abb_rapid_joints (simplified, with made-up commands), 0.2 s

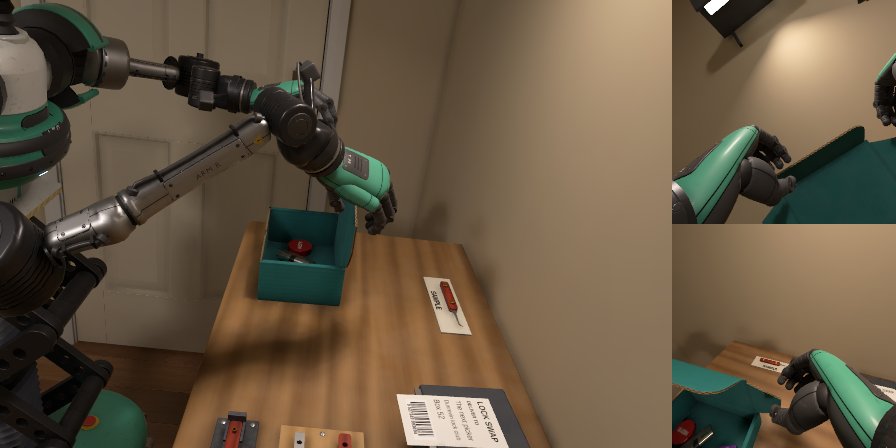R joints 73 43 -41 88 72 -70 43, 635 -161 213, 1 55 -84, 100 0 1, 30, tips 15 24 124, 21 69 125, 4 70 126, -13 70 122, -28 72 109. L joints 84 43 -75 125 0 -77 83, 576 49 255, 75 -10 -65, -65 0 -76, 18, tips 15 -31 124, 21 -65 126, 4 -64 126, -13 -65 122, -28 -62 110. Torso joints 229. Base. Camera 567 -893 532, 5 90 -43, 99 0 12
T_ROB_R: MoveAbsJ [72.5,43.4,-40.8,88.4,71.6,-70.2,42.9], v10, fine, tool0;
T_ROB_R: g_MoveTo 29.8;
T_ROB_R: Set_thumb [15.2,24.5,124.4];
T_ROB_R: Set_index [21.2,69.0,125.3];
T_ROB_R: Set_middle [3.7,69.6,125.6];
T_ROB_R: Set_ring [-12.6,70.0,121.8];
T_ROB_R: Set_little [-27.9,71.7,109.4];
T_ROB_L: MoveAbsJ [84.2,42.6,-75.3,125.1,0.4,-76.9,82.6], v10, fine, tool0;
T_ROB_L: g_MoveTo 18.4;
T_ROB_L: Set_thumb [14.6,-31.3,124.3];
T_ROB_L: Set_index [20.7,-65.2,125.8];
T_ROB_L: Set_middle [3.5,-64.1,125.7];
T_ROB_L: Set_ring [-13.1,-64.6,122.0];
T_ROB_L: Set_little [-27.5,-62.4,109.7];
Set_torso [229.5];
Set_base [0.0,0.0,0.0];

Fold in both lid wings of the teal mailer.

T_ROB_R: MoveAbsJ [72.6,43.3,-40.8,88.2,71.5,-70.2,42.9], v10, fine, tool0;
T_ROB_R: g_MoveTo 29.5;
T_ROB_R: Set_thumb [15.2,24.6,124.4];
T_ROB_R: Set_index [21.2,68.8,125.7];
T_ROB_R: Set_middle [3.7,69.5,125.6];
T_ROB_R: Set_ring [-12.7,70.4,121.8];
T_ROB_R: Set_little [-27.8,71.5,109.4];
T_ROB_L: MoveAbsJ [85.0,49.1,-68.7,125.1,17.4,-71.4,79.3], v200, fine, tool0;
T_ROB_L: g_MoveTo 29.9;
T_ROB_L: Set_thumb [14.6,-24.1,124.3];
T_ROB_L: Set_index [20.7,-69.2,125.8];
T_ROB_L: Set_middle [3.5,-69.8,125.1];
T_ROB_L: Set_ring [-13.1,-70.6,121.9];
T_ROB_L: Set_little [-27.5,-71.4,109.7];
Set_base [0.1,0.1,0.0];
